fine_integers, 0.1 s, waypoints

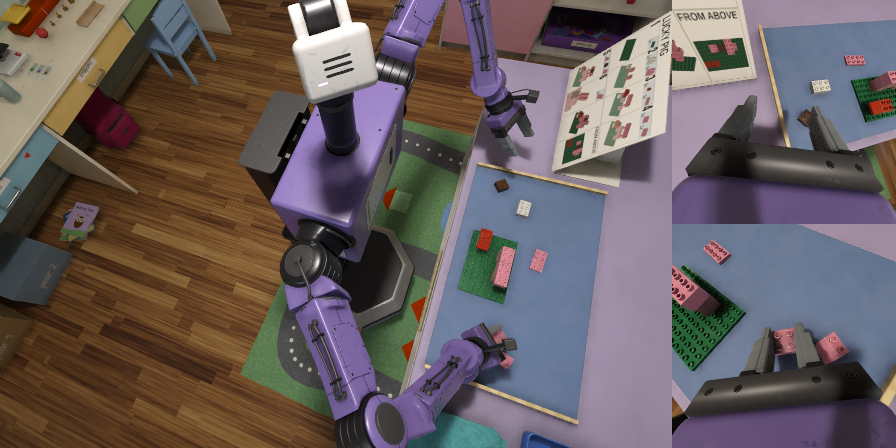R 514 -181 41, 50 53 -68, 72 -69 0, 30. L 428 346 146, 66 -25 -71, -34 -94 0, 72. Base. Camera 258 -362 1077, -24 30 -92, 92 36 -13
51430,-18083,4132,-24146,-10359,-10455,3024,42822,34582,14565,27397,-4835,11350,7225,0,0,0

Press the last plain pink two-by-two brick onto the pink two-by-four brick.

51067,-17107,8454,-24142,-10360,-10444,0,42734,34500,14511,27422,-4763,11414,7225,1,1,0
